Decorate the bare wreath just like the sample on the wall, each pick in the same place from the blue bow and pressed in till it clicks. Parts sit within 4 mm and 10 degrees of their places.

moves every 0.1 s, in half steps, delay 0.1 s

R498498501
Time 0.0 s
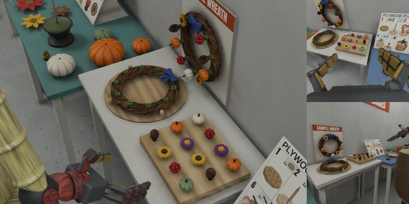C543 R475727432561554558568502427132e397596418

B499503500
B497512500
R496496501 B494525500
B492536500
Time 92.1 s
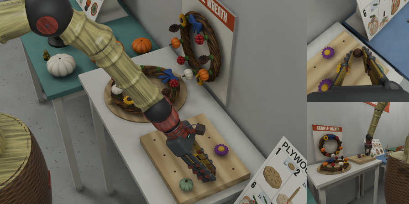C543 R532773468556581480467500406030e432633474

R497486499
R499474498
R499458498
R497446499
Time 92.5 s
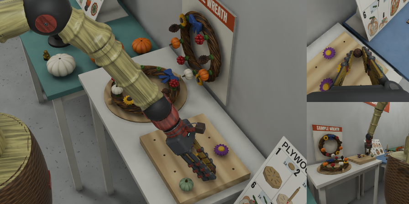C543 R532771469556581480467500406030e432631474

R496430501
R496420508
R491428524500496500500
R481448544500492500500
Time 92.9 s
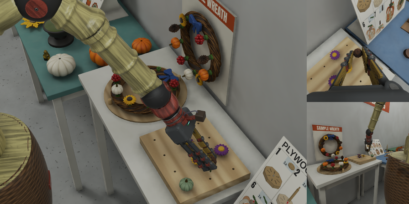C543 R532758469556580480467500406030e428621474

R469472571500486500500
R459486593500482500500
R454496602500480500500
R454496604502480499500
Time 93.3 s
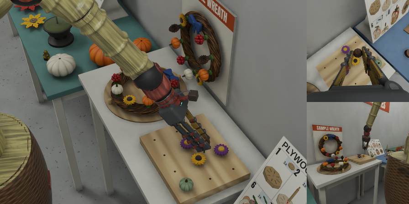C543 R526751483558580485475500403030e422615479

R454496604503480501500
R454496604503480501500
R454496604500480500500
R454496604500480500500
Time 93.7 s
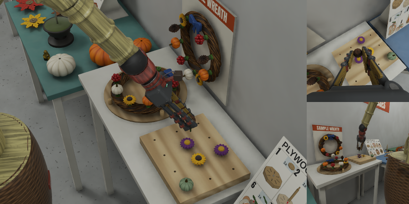C543 R517751505559580493489500401030e415614486

R454496604503480501500
R455496601503480501500
R455496601503478501500
R454496604502478499500
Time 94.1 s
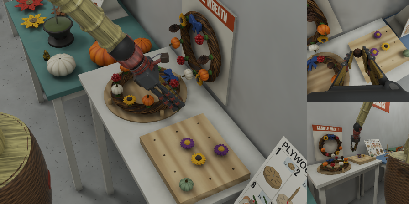C543 R508750527560580501503500400030e411613494

R454496604502480499500
R454494604500480500500
R456496603501480502500
R456496603503480501500
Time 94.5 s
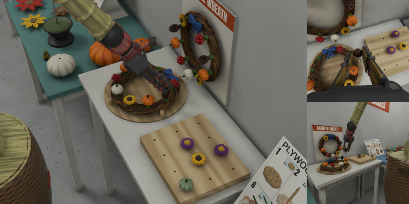C543 R499750550559580510517499401030e407613502

R456494603503480501500
R454494602502480499500
R454494604502480499500
R454496604502480499500
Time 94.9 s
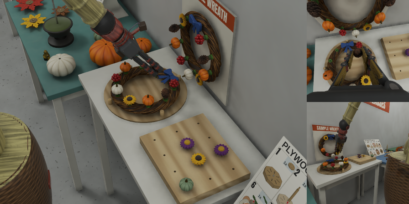C543 R491750569557580517529500404030e405614511

R456494603501480502500
R456496597501480502500
R464498581503480501500
R472504562502482499500
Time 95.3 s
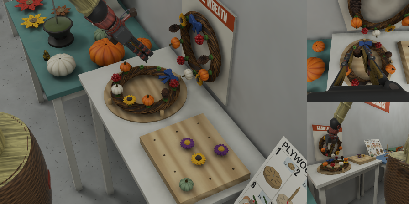C543 R481749594554581525543499410030e403615520

R480516540
R483530527
R490534514
R497528505
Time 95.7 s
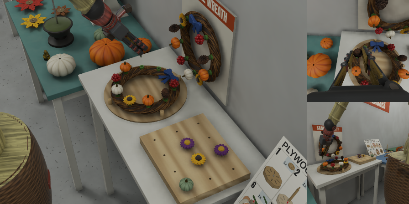C543 R476753604552581529550499413030e402620526

R499514498
hold
hold
hold
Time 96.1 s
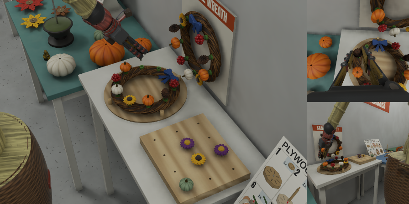C543 R476758605552580530550500414030e403623527

hold
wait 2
R497496497
hold
hold
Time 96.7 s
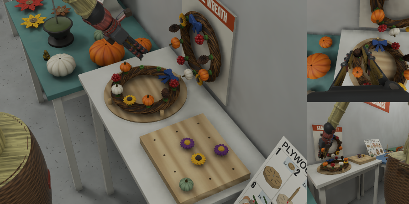C543 R476758605552580530550500413030e403623527

R501504496
R501514496
R501526496
R501530496
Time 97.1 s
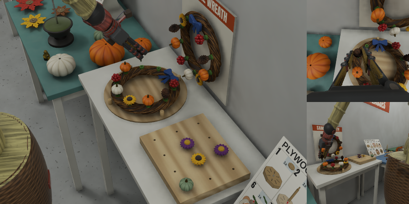C543 R476759605552580530550500413030e403624528

R499528498
R499524496
R497522497
R497522497
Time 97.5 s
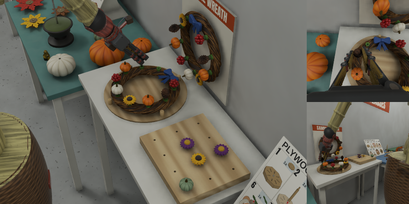C543 R477766605552580529550500413030e404629529

R497522497
R499522496
R499518496
R499520496501498502500
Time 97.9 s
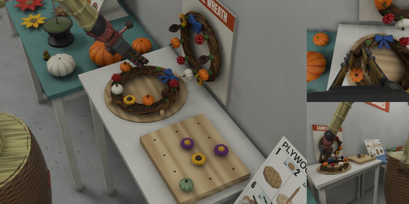C543 R477770605552580530550500413030e405634530

R499514496
R499504496
R497492497
R497484497
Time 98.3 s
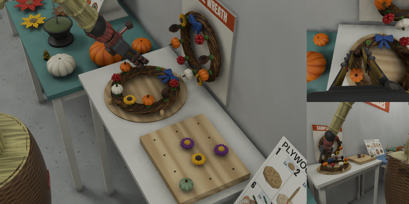C543 R477770605552580530550500414030e405634530

R497482497
R498484494
hold
hold
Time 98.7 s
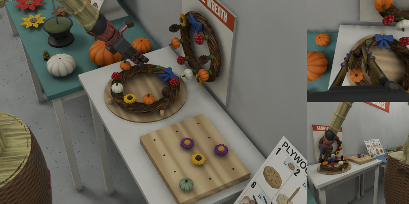C543 R477769606551580531551501414030e405632529

hold
R497504497
R497508497497500499512
R498506494
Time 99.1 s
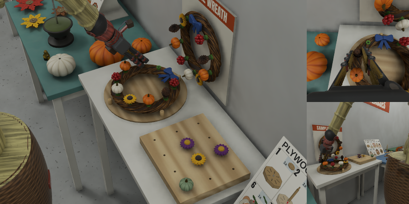C543 R477769606551580531551501414030e405632529

R499498496
hold
hold
hold
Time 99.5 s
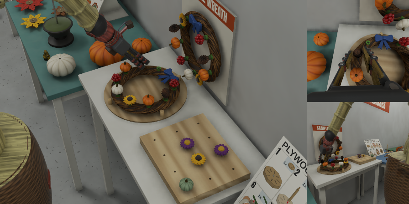C543 R477770605551580530551500414042e405633529

R497496497
R497484497
R499468496
R501442491
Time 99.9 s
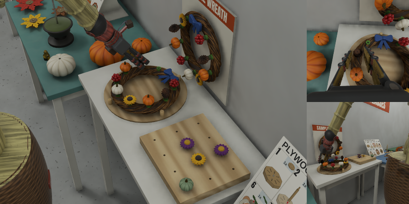C543 R477769605551580530551500414042e405632529

R504426482500502500500
R515432461500508500500
R524454437500512500521
R533482415500516500500
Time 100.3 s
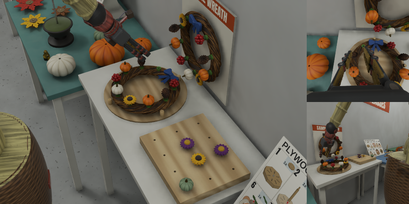C543 R479756600552580529548500412042e403622525

R540496398500518500500
R543502393500520500500e520496466
R540502392500520500500e521494468
R538502393498520501500e520496470
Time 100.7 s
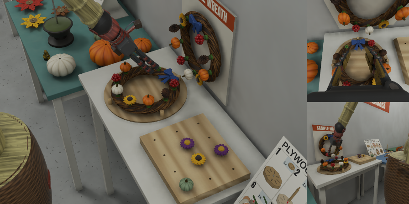C543 R487755580555580522537501407058e405619516

R541502394497520499500
R541502394499520498500
R541502394499520498500
R540502392500520500500
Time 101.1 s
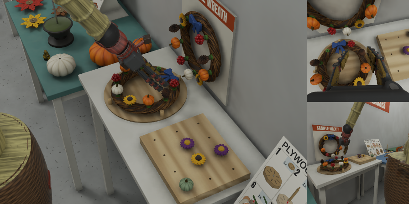C543 R496757558558580515523501403063e408618507

R541502394498520501500
R541502394498522501500
R541502394499522498500
R541502394499520498500
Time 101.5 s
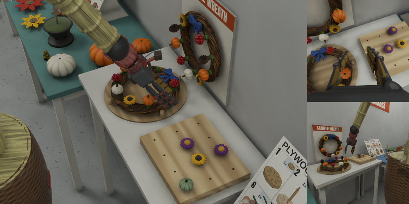C543 R504758539558581507511501401063e411618499

R539502394499520498500
R539502394498520501500
R541502394498520501500
R541502394497520499500
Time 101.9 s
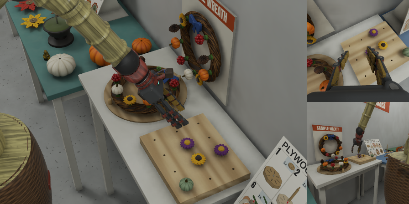C543 R512759517559581499497501400063e415619491

R539504394499520498500
R537502401499518498500
R534500411499516498500
R523500436500512500500
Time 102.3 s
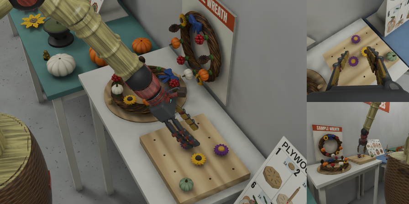C543 R522760493558581490482501402063e420621483

R514500460500508500500
R506496481
R500496494497502499500
R497496499
